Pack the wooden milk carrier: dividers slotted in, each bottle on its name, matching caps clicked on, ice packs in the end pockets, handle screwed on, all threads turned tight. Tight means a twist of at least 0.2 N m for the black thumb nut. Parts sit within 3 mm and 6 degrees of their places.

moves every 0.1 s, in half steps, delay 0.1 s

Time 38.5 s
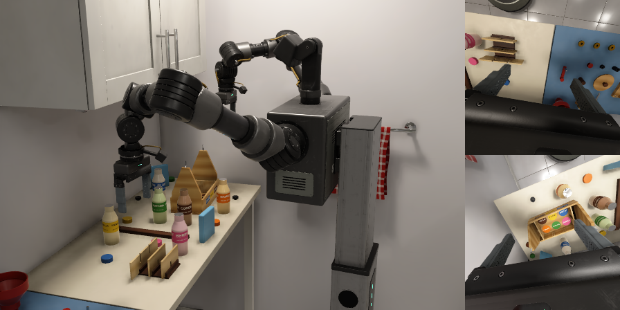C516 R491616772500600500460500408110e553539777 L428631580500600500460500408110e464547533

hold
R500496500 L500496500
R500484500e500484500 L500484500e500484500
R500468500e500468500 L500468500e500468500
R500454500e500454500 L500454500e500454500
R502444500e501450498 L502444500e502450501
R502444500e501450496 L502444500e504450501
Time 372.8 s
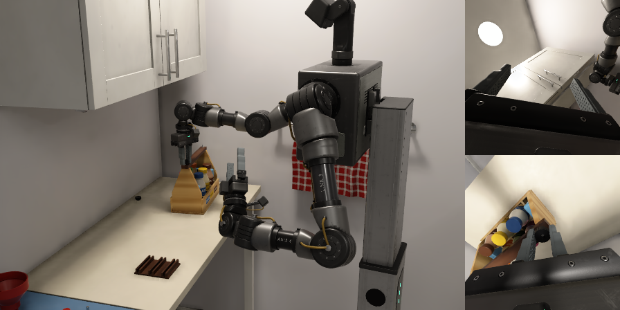C516 R449652744500600500429500430025e523608728 L498609623502423564474562574110e559648545

R500500502500614500500
R500500502500612500500
R500498502500612500500
R500498502500614500500
R500498502500614500500
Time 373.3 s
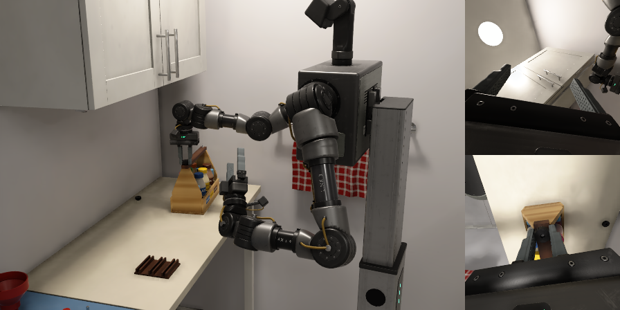C516 R449652744500600500402500521025e523609726 L498609623502423564474562574110e559648545

R500498502500614500500
R500498502500612500500
R502498501500614500500
R502498501500614500500e488478493
R502498501500614500500
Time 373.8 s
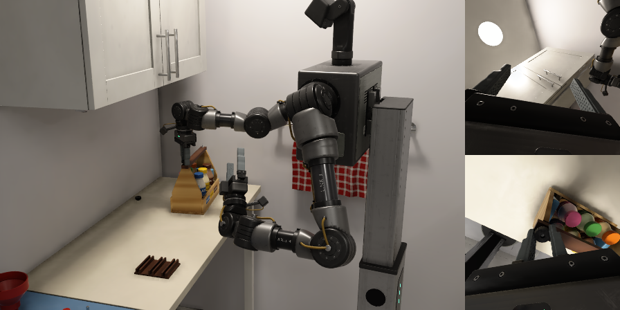C516 R449652744499600500464500593025e521606724 L498609623502423564474562574110e559648545

R502498501500614500500
R502498501500594498500
R502498501500552498500e492482494
hold
hold
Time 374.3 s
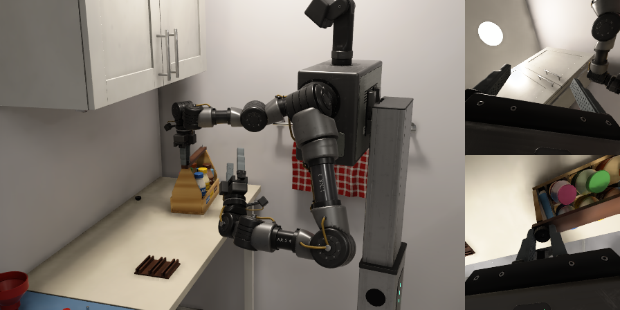C516 R449652744500600500535500594025e518599722 L498609623502423564474562574110e559648545

hold
R502498501500498500511
hold
hold
hold
R500500498500494500500
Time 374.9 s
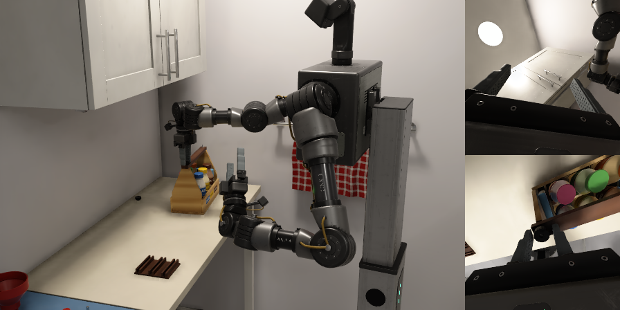C516 R449652744500600500536500593036e518599722 L498609623502423564474562574110e559648545

R500500498500458500500
R500500498500414500500
R500502500500386500500
R500500502500380500500
R502500501500378500500
